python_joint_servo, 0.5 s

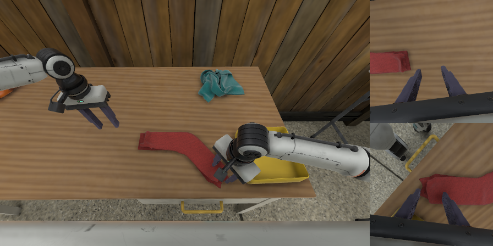R joints 46 42 -78 124 50 -88 132, 329 -132 794, 7 5 -100, 81 58 9, 59. L joints 85 54 -101 93 90 -72 41, 483 289 865, 0 -9 -100, -5 99 -9, 54. Torso joints 393. Base. Head 0 55. Camera 143 0 1352, 58 0 -81, 0 -100 0
right.servo_j([0.811, 0.735, -1.360, 2.156, 0.881, -1.537, 2.300])
right.gripper.move(0.059)
left.servo_j([1.489, 0.950, -1.757, 1.628, 1.577, -1.261, 0.719])
left.gripper.move(0.054)
torso.move(0.393)
base.move(0.000, 0.000, 0.000)
head.move(0.001, 0.952)

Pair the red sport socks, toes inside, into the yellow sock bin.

right.servo_j([0.786, 0.730, -1.375, 2.126, 0.847, -1.505, 2.289])
right.gripper.move(0.060)
